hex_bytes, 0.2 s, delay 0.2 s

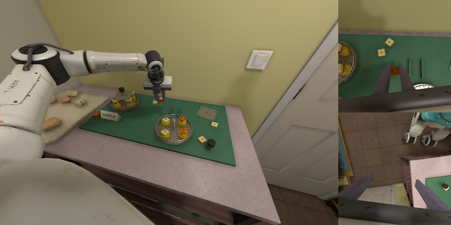R 428 170 39, 0 100 0, -85 0 52, 128. L -48 348 552, 3 89 45, 100 0 -6, 24. Base. Head 32 39. Camera 433, 0 63 78, 100 0 0

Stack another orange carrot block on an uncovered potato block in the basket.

8008008008008008000006618B268980F80B7E5D8F800800800800800
